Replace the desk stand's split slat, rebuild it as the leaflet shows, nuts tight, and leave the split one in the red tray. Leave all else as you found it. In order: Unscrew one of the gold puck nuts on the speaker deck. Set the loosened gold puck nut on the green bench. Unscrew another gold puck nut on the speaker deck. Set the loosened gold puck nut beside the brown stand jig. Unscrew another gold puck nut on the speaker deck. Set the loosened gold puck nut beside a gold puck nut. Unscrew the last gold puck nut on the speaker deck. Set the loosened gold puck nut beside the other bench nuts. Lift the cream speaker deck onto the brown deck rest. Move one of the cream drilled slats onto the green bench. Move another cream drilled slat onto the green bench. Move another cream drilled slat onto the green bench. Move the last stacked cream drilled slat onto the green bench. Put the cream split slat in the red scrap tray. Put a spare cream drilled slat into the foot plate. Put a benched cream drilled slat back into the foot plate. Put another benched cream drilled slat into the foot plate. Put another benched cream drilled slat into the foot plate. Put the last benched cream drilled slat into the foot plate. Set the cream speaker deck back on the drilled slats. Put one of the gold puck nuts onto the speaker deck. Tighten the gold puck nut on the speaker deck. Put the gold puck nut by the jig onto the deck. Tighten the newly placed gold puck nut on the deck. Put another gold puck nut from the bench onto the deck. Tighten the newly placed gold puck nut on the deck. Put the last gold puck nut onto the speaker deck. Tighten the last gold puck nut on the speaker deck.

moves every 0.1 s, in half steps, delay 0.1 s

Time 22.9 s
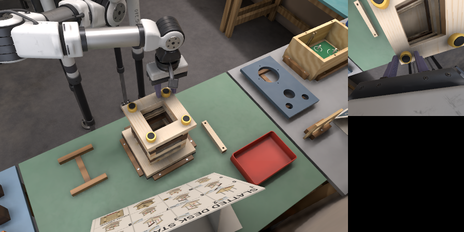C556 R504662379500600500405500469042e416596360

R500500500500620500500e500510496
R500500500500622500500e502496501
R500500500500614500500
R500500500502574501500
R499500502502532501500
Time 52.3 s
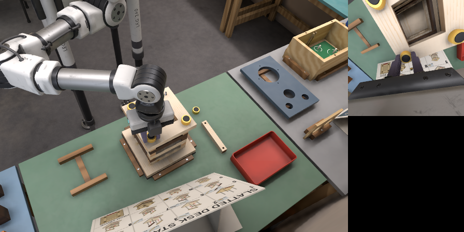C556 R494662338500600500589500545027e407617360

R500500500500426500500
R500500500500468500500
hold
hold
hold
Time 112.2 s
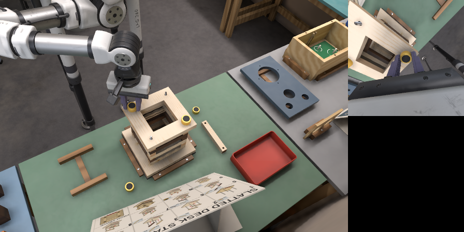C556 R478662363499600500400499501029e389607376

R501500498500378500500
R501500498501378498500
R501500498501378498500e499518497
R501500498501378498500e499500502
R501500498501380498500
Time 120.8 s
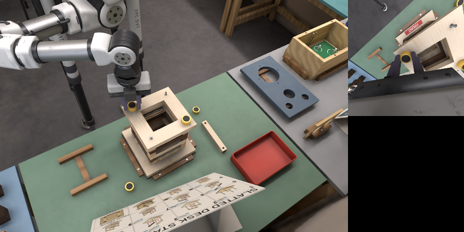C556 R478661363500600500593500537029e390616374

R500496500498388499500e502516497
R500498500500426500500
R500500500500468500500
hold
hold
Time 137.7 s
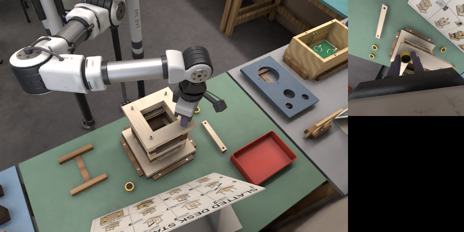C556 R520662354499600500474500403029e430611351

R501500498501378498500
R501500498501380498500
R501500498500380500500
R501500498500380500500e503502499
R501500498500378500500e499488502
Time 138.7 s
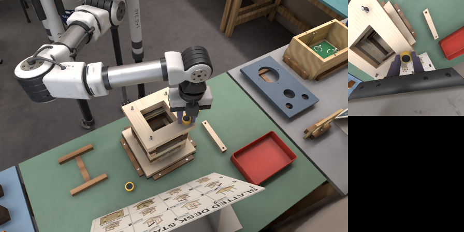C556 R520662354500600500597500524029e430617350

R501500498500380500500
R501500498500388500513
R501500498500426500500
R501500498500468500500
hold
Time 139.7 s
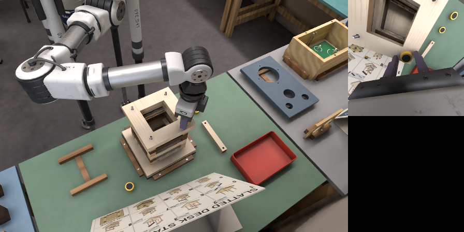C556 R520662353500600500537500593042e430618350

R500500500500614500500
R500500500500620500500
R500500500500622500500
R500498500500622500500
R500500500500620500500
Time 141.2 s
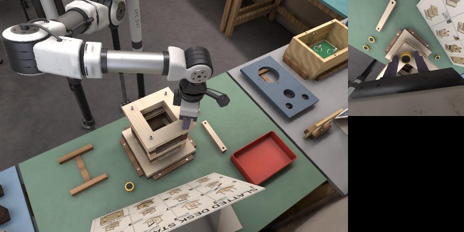C556 R520662354500600500478500402042e430598355

R500500500500620500500
R500500500500620500500e498504499
R500498500499620502500e499504497
R500500500500620500500
R500500500500620500500e503502499
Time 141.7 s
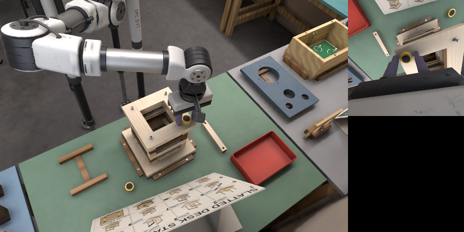C556 R520662354500600500402500479042e430596355

R499500502500622500500e500502500
R502500501500622500500e500500500
R500500500499620502500e501502498
R500500500500612500500
R500500500500574500500
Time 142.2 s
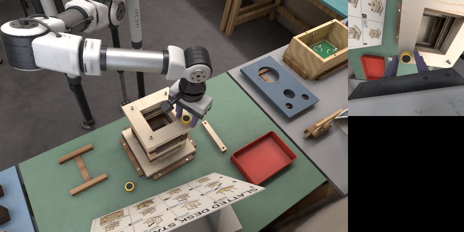C556 R520662353500600500425500566042e429596355

R498500499502532501500
hold
R500500500500500500460
R500500500500500500460
R500500500500500500460
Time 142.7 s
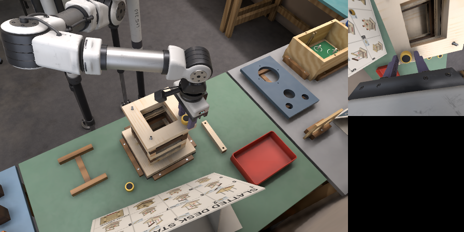C556 R520662354500600500451500587042e430595356

hold
R500500500500500500462
hold
hold
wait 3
R501500498500454500500
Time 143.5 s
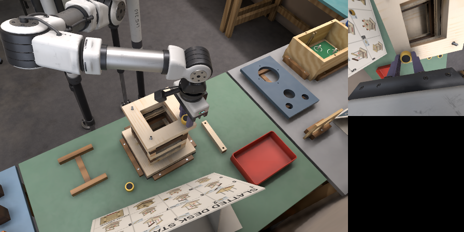C556 R520662354500600500451500587029e430595356

R501500498498408499500e497534489
R501500498498380499500
R501500498500378500500
R501500498501378498500
R501500498501380498500
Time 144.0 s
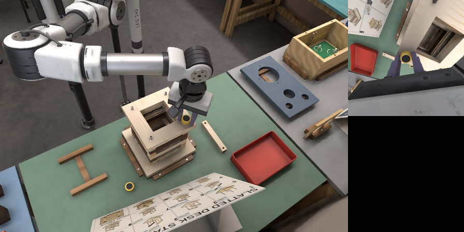C556 R520662354499600500403499524029e429602353

R501500498501380498500
R501500498498380499500
R501500498499380497500e501534494
R501500498499380497500
R501500498501380498500
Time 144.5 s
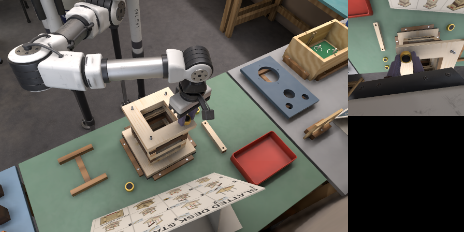C556 R520662354499600500437500422029e430610351

R501500498501378498500
R501500498501378498500
R501500498501380498500
R501500498501380498500
R501500498501380498500
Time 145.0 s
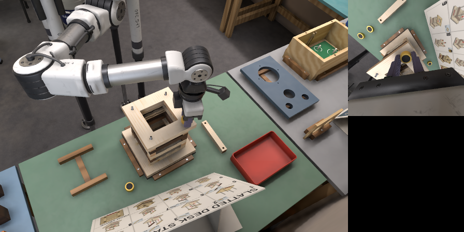C556 R520662354500600500535500406029e430616351

R501500498500378500500e498506499
R501500498500378500500e502490501
R501500498500380500500
R501500498500380500500
R501500498500380500500
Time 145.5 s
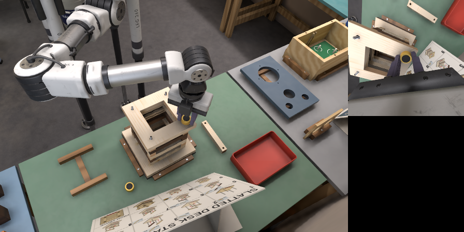C556 R520662354500600500596500473029e430616350

R501500498500378500500e499486502
R501500498500378500500
R501500498500380500500
R501500498500380500500
R501500498500386500513
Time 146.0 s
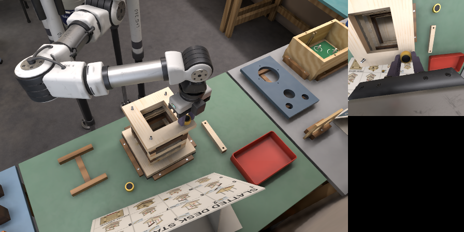C556 R520662354499600500572500569029e430617350

R501500498500424500500
hold
hold
hold
hold
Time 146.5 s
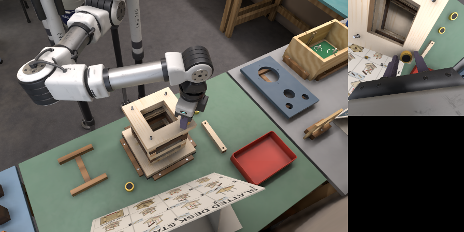C556 R520662353499600500536500593042e431619350

R500500500500508500500
R500500500500546500500
R500500500500588500500
R500500500500614500500
R499500502500620500500
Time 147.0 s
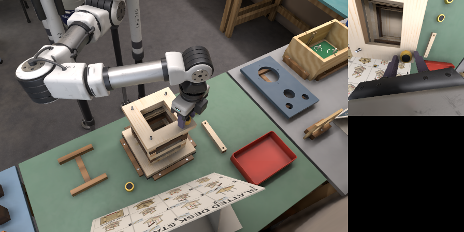C556 R520662353499600500576501565042e431616350

R500500500500622500500
R500500500500622500500
R500500500500620500500
R500500500500620500500
R500500500500620500500
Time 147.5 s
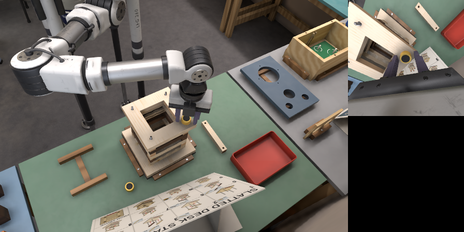C556 R520662354499600500594501467042e430610351

R500500500500622500500
R500498500500620500500
R500500500500620500500
R500500500500620500500
R499500502500622500500
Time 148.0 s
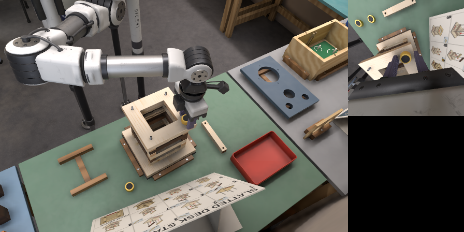C556 R520662353500600500530500405042e429604353

R500500500500620500500
R500500500500620500500
R500500500500620500500e502474508
R500500500499622502500e500498500
R500500500500620500500
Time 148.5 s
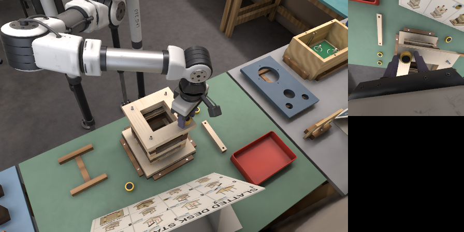C556 R520662354500600500433500426042e429596355

R500500500500620500500e500502500
R500500500500620500500e500502500
R502500501500620500500
R500500500500620500500e501504498
R500498500499622502500e501502498
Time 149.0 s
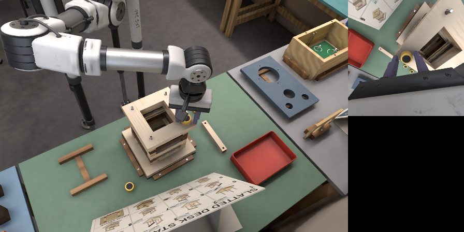C556 R520662353500600500405500530042e429596355

R500500500502622501500
R500500500502614501500
R500500500500574500500
hold
R500500500500506500500
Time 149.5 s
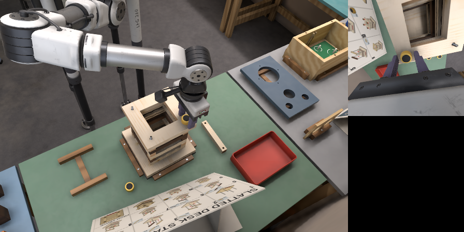C556 R520662353500600500450500587042e430593356

R500500500500500500460
R500500500500500500460
R500500500500500500460
hold
R500500500500500500465
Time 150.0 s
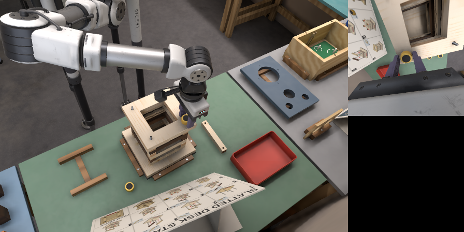C556 R520662354500600500451500587029e430592357

hold
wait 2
R500500500500454500500
R500500500500406500500
R501500498500380500500e495542485
R501500498500380500500
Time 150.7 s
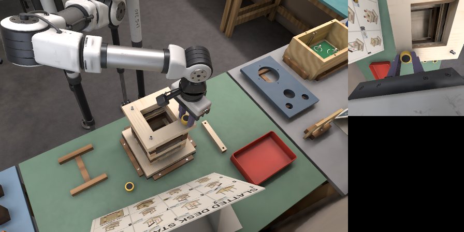C556 R520662354499600500421500561028e430597355

R501500498501380498500
R501500498501380498500
R501500498501380498500
R501500498501380498500
R501500498501378498500
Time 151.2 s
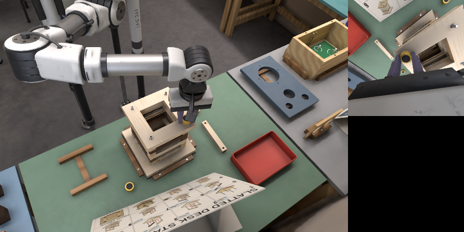C556 R520662354499600500404499473027e429604353

R501500498501378498500
R501500498501380498500e497534493
R501500498501380498500
R501500498501380498500
R501500498501378498500
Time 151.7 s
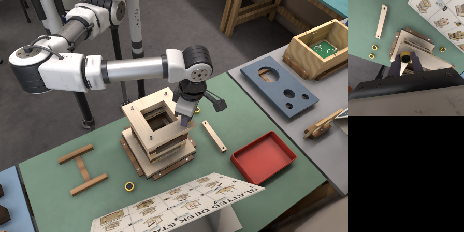C556 R520662354499600499474499403027e430611351

R501500498503380499500
R501500498502380501500
R501500498500380500500
R501500498500378500500
R501500498500378500500e502492501
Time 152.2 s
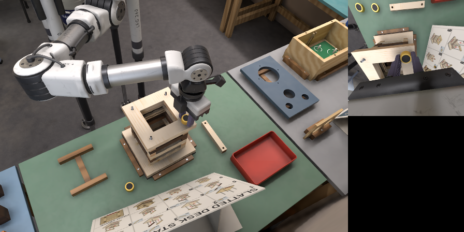C556 R520662354500600500577500436027e430617350

R501500498500380500500
R501500498500380500500
R501500498500380500500
R501500498500378500500e502492501
R501500498500378500500e501480503
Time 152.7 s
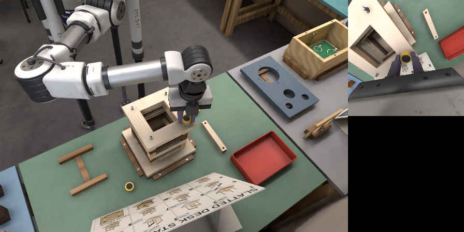C556 R520662354500600500594500534027e430617350

R501500498500380500500
R501500498500388500515
R501500498500426500500
R501500498500468500500
hold
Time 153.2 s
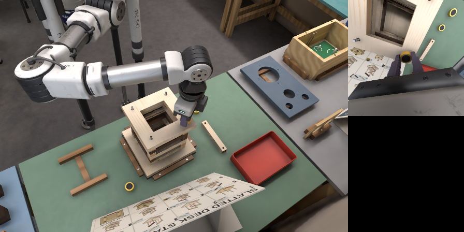C556 R520662354500600500539500592034e430617350

R500500500500508500500
R499500502500546500500
R500500500500588500500
R500500500500614500500
R500500500500620500500
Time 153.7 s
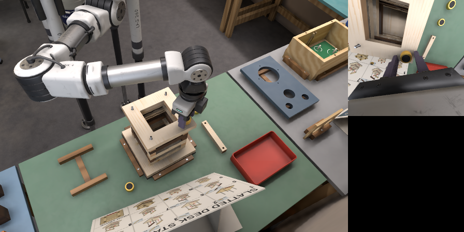C556 R520662354500600500561500579042e430616351

R500500500500622500500
R500500500500622500500
R500500500500622500500
R500500500500620500500
R500500500500620500500
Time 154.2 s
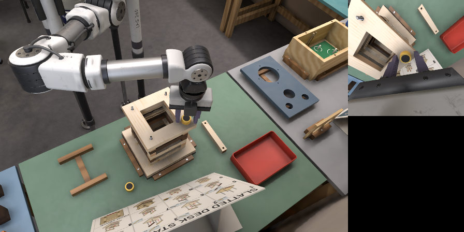C556 R520662353500600499599500487042e430609352

R500498500500620500500
R498500499500620500500
R499500502501620498500
R500500500501620498500
R500500500500622500500
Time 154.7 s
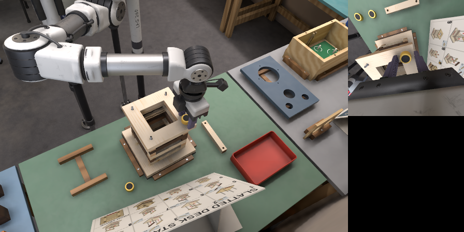C556 R520662353500600500540500408042e429602354

R500500500500622500500
R500500500500620500500e502488504
R500500500500620500500e501504498
R502500501500620500500
R500500500500620500500e501504498
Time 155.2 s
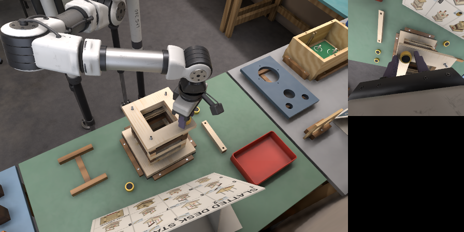C556 R520662353500600500441500419042e429597355

R499498502500620500500e503502499
R500500500500620500500e500500500
R500500500502622501500e501504498
R500500500500622500500
R500500500500620500500e499510497
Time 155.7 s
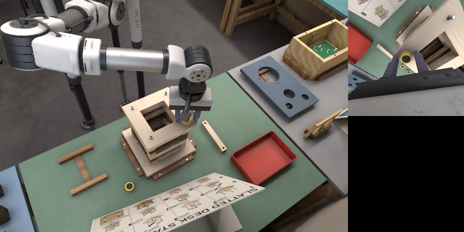C556 R520662354500600500401500510042e429597355

R498500499499620502500e501504498
R500500500502612501500
R500500500500574500500
R500500500500532500500
R500500500
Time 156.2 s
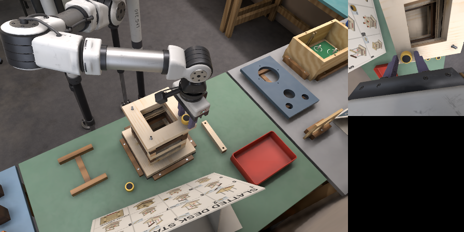C556 R520662353500600500448500586042e430595356

R500500500500500500460
R500500500500500500460
R500500500500500500460
hold
hold
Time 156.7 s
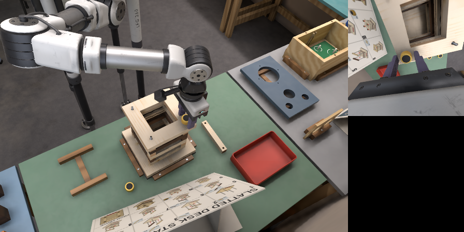C556 R520662353500600500451500587033e430595356

R500500500500500500467
hold
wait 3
R501500498500454500500
R501500498500408500500
R501500498500380500500
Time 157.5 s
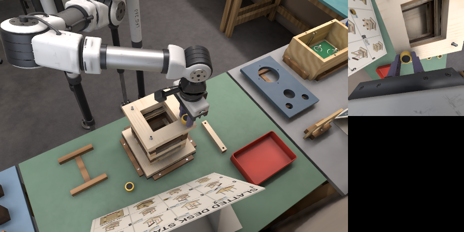C556 R520662354500600500436500576028e429597355

R500500500500378500500
R500500500501378498500e497540489
R500500500501380498500
R500500500500380500500
R501500498500380500500
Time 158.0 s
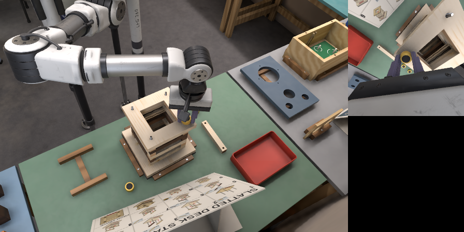C556 R520662354499600500400500494028e429604353

R501500498501380498500
R501500498501380498500
R500500500501378498500
R500500500501378498500e499534495
R500500500501380498500
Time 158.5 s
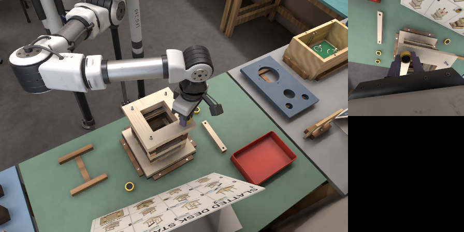C556 R520662354499600500455500411028e430610351

R501498498500380500500
R501498498500380500500
R501500498500378500500
R501500498501378498500e499492502
R501498498501380498500
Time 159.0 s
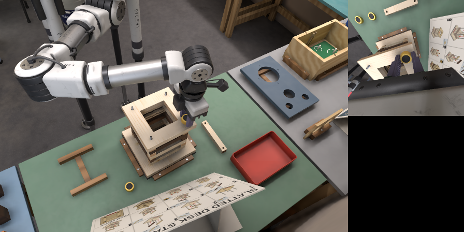C556 R520662354499600500554500416028e430617350

R499498497500380500500
R499498497500380500500
R501498498498378499500e503504499
R501498498498380499500e501480503
R501496498498380499500
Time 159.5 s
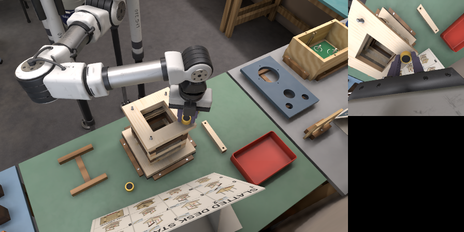C556 R520662354500600500600500504028e430617350

R501496498500380500500
R501498498500378500500
R501498498500386500500
R501498498498426499500
R501498498498470499500
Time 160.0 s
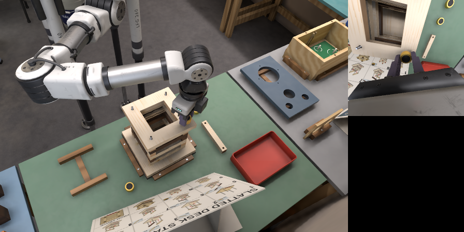C556 R520661354500600500548500587028e431618350

hold
R501500498500500500500
hold
hold
R500482500500504500500
R502466501500510500500e497456505
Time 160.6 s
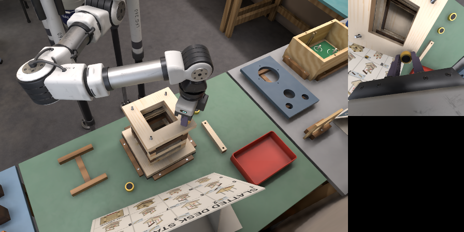C556 R520661354500600500536500593028e431619350

R505458515500530500500e501428510
R511466532500552500500e508432510
R519494558500574500500
R526528577500586500500
R529556588500584500500
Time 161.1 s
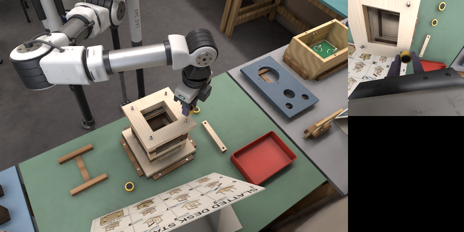C556 R522655361500600500569500572028e434605351

R529566590500578500500
R529572590501574498500
R529572590501574498500
R529572590501574498500
R529570588502574501500
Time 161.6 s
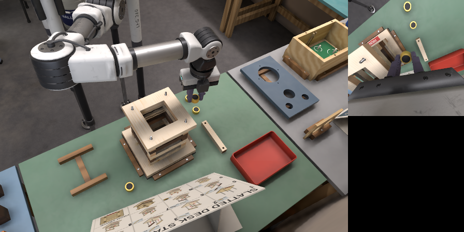C556 R529670382500600499598500520028e445605350

R529570588502574501500
R529570588500574500500
R529570590499576497500e596534504
R529572588501578498500e595544509
R527576582500578500500
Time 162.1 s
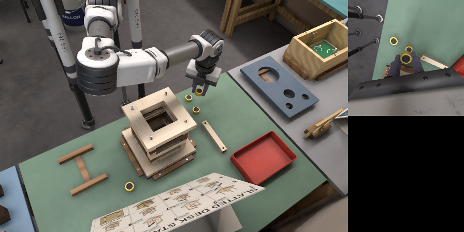C556 R536688404500600500591500458028e467609350

R523576570500574500500
R517566550500558500500
R509556527501538498500
R503542511501518498500
R501532503500508500514
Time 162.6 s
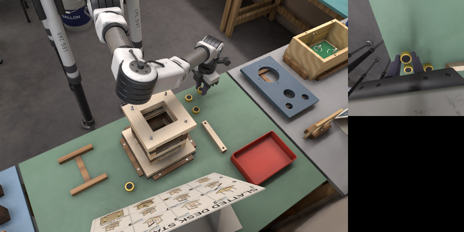C556 R541707419500600500554500416028e486622353

R500518500
R500506500500500500500
hold
hold
hold
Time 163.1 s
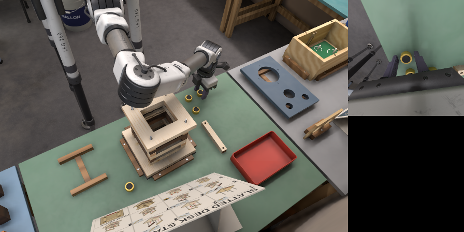C556 R541710419500600500553500415042e486623353

R500484500
R501462498500500500520
R500430496
R496408491
R491394480
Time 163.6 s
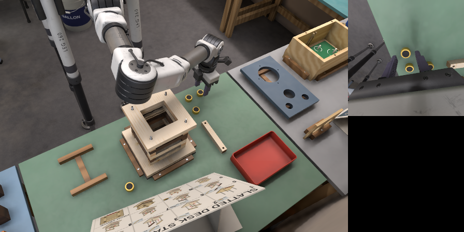C556 R541701419500600500553500415055e485619353

R485390467
R476394450
R470402437
R465416423
R461428413
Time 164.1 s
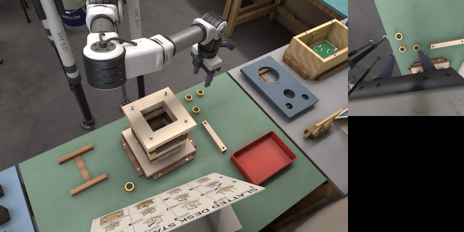C556 R536675408500600500553500415062e469604351

R458440404e394494497
R455450400e394498501
R453458396e400502507
R451462395
R452464394
